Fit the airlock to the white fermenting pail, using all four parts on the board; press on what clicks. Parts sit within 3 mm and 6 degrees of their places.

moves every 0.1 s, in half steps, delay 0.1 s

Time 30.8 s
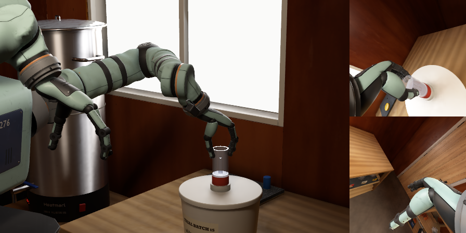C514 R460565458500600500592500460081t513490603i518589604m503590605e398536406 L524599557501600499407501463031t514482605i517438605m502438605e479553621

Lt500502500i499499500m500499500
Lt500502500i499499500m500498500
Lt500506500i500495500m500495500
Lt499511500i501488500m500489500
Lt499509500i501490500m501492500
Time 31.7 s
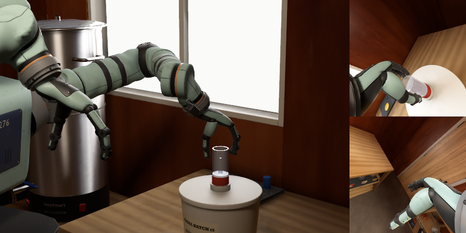C514 R460565458500600500592500460081t513490603i518589604m503590605e398536406 L524599557501600499407501463054t513494605i517426606m503428606e479553621

L503452514
L510442528m500502500
L520454548t500496500i500504500m500505500
L528476566m500505500
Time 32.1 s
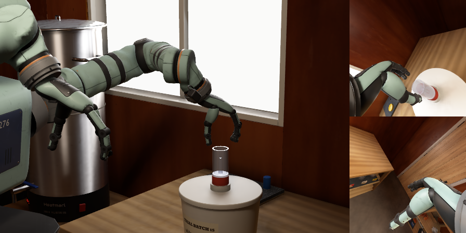C514 R460565458500600500592500460081t513490603i518589604m503590605e398536406 L526590560501600499407501463053t513494605i518428606m503429606e477550623

L535504579i500504500m500505500
L537526584t500496500i500504500
L537536584i500504500
L537540584t499496500
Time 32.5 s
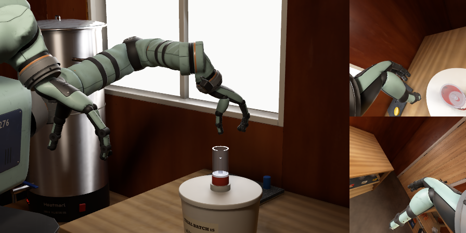C514 R460565458500600500592500460081t513490603i518589604m503590605e398536406 L533591577501600499407500463044t513490605i518432606m503434606e469550631

L537542584t500495499i500504499m500503499
L535540585500498500500t500499500i500501500m500500499
L535540585
L536542583t500501500m500499500
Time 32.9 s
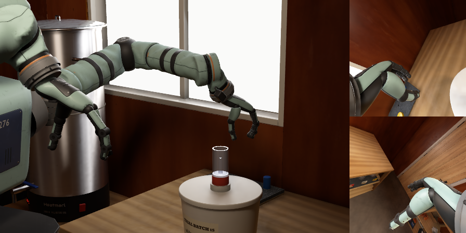C514 R460565458500600500592500460081t513490603i518589604m503590605e398536406 L542601596500600499407500462036t513485604i517437605m503436605e463551636

L536542583
L536540583502500499500
L536540583
L538542582
